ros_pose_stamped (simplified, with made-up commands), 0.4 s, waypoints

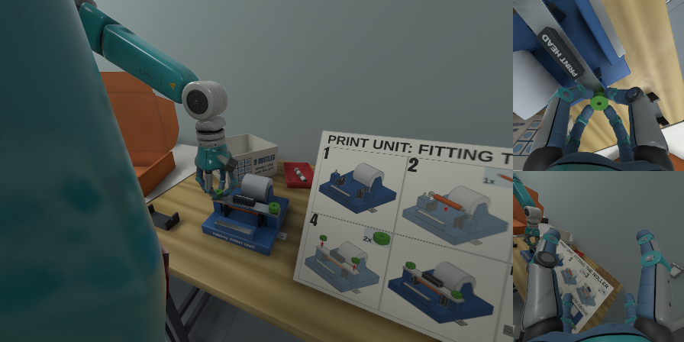R 430 -166 422, 40 91 -7, 85 -40 -36, 126, tips 0 -73 123, 72 0 123, 0 72 123, -72 0 123. L 263 424 88, 1 0 -100, -72 -70 0, 25, tips 0 19 123, 19 0 122, 0 -19 122, -20 0 122. Base. Head 54 27. Camera 129 74 332, 52 72 -46, 81 -59 0
right_pose: {position: {x: 0.4301, y: -0.1664, z: 0.4218}, orientation: {x: -0.675, y: -0.283, z: -0.492, w: 0.472}}
right_gripper: {position: 0.1261}
right_thumb: {thumb_x: 0.0000, thumb_y: -0.0726, thumb_z: 0.1232}
right_index: {index_x: 0.0724, index_y: 0.0000, index_z: 0.1233}
right_middle: {middle_x: 0.0000, middle_y: 0.0724, middle_z: 0.1233}
right_ring: {ring_x: -0.0724, ring_y: 0.0000, ring_z: 0.1233}
left_pose: {position: {x: 0.2632, y: 0.4239, z: 0.0877}, orientation: {x: -0.921, y: 0.390, z: -0.003, w: 0.001}}
left_gripper: {position: 0.0251}
left_thumb: {thumb_x: 0.0000, thumb_y: 0.0194, thumb_z: 0.1226}
left_index: {index_x: 0.0189, index_y: 0.0000, index_z: 0.1220}
left_middle: {middle_x: 0.0000, middle_y: -0.0190, middle_z: 0.1219}
left_ring: {ring_x: -0.0197, ring_y: 0.0000, ring_z: 0.1219}
base: {forward: 0.0000, left: 0.0000, turn_left: 0.000}
head: {pan: 0.944, tilt: 0.476}

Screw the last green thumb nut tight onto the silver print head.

right_pose: {position: {x: 0.4302, y: -0.1663, z: 0.4218}, orientation: {x: -0.675, y: -0.283, z: -0.493, w: 0.472}}
left_pose: {position: {x: 0.2629, y: 0.4245, z: 0.0909}, orientation: {x: -0.920, y: 0.391, z: -0.003, w: 0.001}}
left_gripper: {position: 0.0513}
left_thumb: {thumb_x: 0.0000, thumb_y: 0.0332, thumb_z: 0.1225}
left_index: {index_x: 0.0325, index_y: 0.0000, index_z: 0.1227}
left_middle: {middle_x: 0.0000, middle_y: -0.0321, middle_z: 0.1231}
left_ring: {ring_x: -0.0325, ring_y: 0.0000, ring_z: 0.1226}
head: {pan: 0.941, tilt: 0.473}
